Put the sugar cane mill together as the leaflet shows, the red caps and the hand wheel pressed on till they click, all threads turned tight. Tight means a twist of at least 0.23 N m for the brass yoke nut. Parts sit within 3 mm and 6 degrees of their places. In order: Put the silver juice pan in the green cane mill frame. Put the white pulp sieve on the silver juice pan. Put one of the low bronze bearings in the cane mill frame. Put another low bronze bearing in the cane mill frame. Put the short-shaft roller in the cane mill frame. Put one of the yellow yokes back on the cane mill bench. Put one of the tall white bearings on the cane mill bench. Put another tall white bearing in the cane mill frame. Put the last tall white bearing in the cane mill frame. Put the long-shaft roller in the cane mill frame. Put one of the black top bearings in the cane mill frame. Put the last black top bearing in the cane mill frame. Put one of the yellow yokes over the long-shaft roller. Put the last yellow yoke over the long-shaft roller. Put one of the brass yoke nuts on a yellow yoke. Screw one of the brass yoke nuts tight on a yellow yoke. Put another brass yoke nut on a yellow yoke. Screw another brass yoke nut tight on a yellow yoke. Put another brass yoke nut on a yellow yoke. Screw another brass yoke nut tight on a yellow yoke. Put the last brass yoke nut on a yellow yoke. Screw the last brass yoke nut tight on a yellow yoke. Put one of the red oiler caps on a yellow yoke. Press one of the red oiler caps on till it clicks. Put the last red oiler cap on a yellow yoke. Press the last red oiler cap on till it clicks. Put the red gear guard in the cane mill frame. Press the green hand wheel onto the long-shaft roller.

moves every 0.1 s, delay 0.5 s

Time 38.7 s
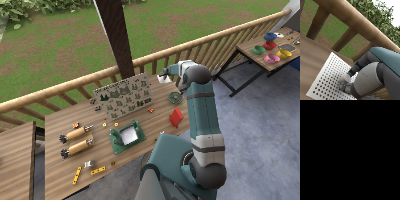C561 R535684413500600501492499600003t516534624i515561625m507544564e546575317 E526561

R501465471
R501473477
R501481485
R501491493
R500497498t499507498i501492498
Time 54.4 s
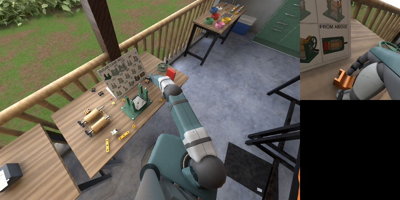C561 R495712425465593507518500598025t516519624i516574625m506543574e530615323 E526561

Rt499504500i500496500
Rt500504500i501495500
Rt500501500i500498500
R500500500500501501500t500503499i501496499m500500498
R501501500501505505500t500504499m500500497
R501502499502509509500t500505499i500495499m500500497
R502502498503510511500m500500497
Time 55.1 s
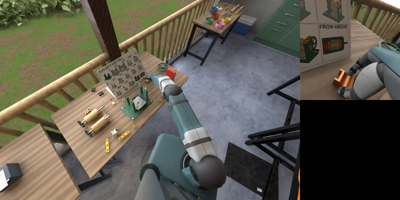C561 R495712425465593507518500598015t515525624i515567625m506543574e530615323 E526561

R502502498504510511500m500500497
R502502499504510512500t501505499
R501503498504510512500i501495499m500500498
R501503498505509512500
R501503498506508512500
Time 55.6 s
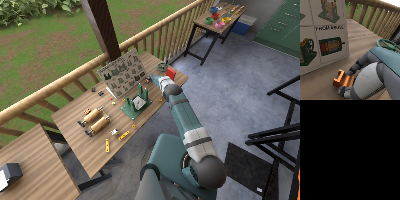C561 R495712425459591511525500597014t515526624i515566625m506543571e530613323 E526561

R502503498506508512500
R503503498507508513500
R502503499507507513500
R502503499507506512500
R501502499505503507500
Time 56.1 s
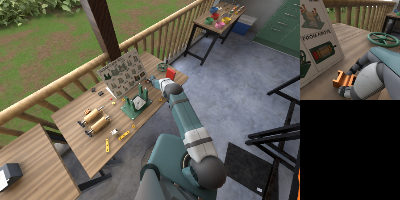C561 R495713425444579526542500591013t515526624i515566626m506544568e531612323 E526561

hold
hold
Rt500503499i500497499
Rt500501500i500499500
Rt500499500i500501500
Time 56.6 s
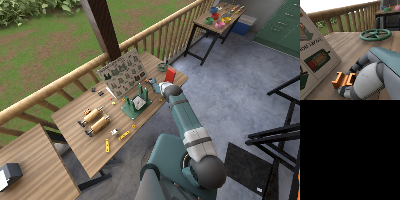C561 R495713425432560543554500584013t516526624i515566626m506543568e531616323 E526561

Rt500497500i500503500
Rt500495500i500505500
Rt499492500i500510500m500500502
Rt499491500i500510500m500501503
Rt499492500i500508500m500500505
Ri500502500m500500504
Rt498496500i499498500m500500503
Rt499503500i500498500
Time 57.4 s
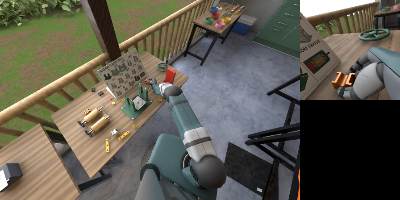C561 R495713425432558544554500584017t516523624i516569625m506543568e531617323 E526561

Rt499507500i500496500m500500499
R500498500t500508500m500500497
R500488501i500496499
R500477501t500499500i500501500m500500502
R501474500
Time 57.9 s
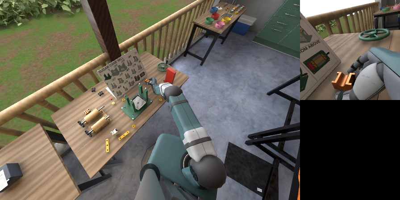C561 R495713425432558544554500584031t516514624i515577626m506544573e531617323 E526561

R500477499
R500487500
hold
R500499500
hold
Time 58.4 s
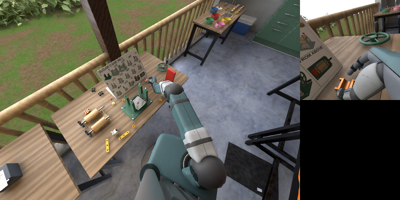C561 R495707425432558544554500584023t516520624i515574625m506544572e531612323 E526561

hold
Rt500496501i500504501m500500504
Rt500490502i501513502m499503521
Rt500479501i504524500m498525542
Rt500479499i505524498m498548544
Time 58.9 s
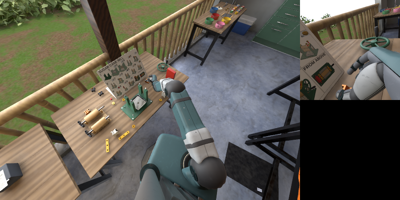C561 R495702425432558544554500584026t515519624i515575626m506544574e531606323 E526561

R500500500t500480497i505515498m499557529
Ri503508498
Rt500493498m500518502
Rt500497499m500508499
Rm500504500
hold
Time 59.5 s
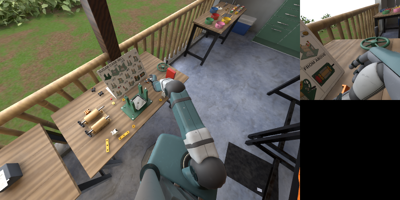C561 R495702425432558544554500584065t515500626i519598626m504564615e531606323 E526561

Rm500501500
R501499498t500512502i500494502m500493500
R506496490502501501500t500517501i500488501m500488499
R512493481504501501500t500516501i500488501m500488500
R517491472506501501500t500511500i500490499m500488500
